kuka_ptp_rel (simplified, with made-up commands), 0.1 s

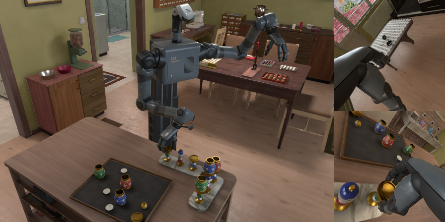R joints -8 4 -25 108 -35 -111 103, 402 -249 103, 0 0 -100, 1 -100 0, 48, tips 17 14 123, 26 78 124, 6 79 124, -13 42 57. L joints 0 77 47 120 85 -103 20, 423 462 554, 0 0 -100, -100 0 0, 96, tips 17 13 122, 29 -106 123, 6 -107 125, -18 -107 121. Torso joints 785. Camera 1441 -857 1020, -76 43 -49, 49 87 2

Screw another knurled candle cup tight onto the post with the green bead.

R: PTP_REL {A1 -1.19, A2 2.59, A3 -1.37, A4 1.89, A5 1.19, A6 2.61, A7 -3.00}
R: GRIP(50.0)
L: PTP_REL {A1 -0.01, A2 0.02, A3 -0.08, A4 0.01, A5 -0.03, A6 0.07, A7 0.02}
